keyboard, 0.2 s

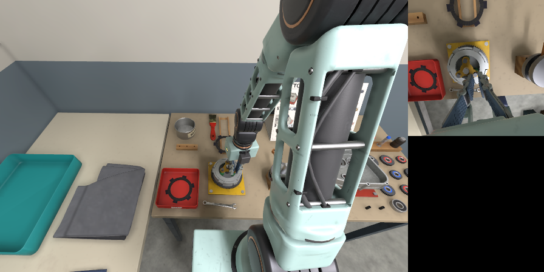R 123 632 346, 0 100 0, 98 0 17, 13. Base. Camera 752, 0 77 63, 100 0 0

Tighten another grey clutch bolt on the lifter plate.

> d2 w1 q23 z3
